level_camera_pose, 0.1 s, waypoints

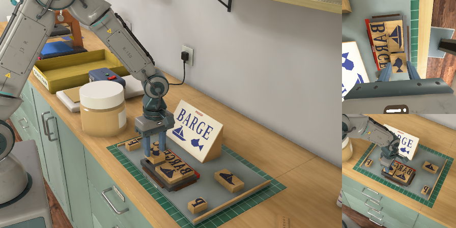R -41 602 891, -1 100 0, -82 -1 -58, 42. Base. Camera 1561, 1 47 88, 100 -2 0
R490650473499600500418499442042 B500500500

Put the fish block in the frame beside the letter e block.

R490651473500600500418500442037
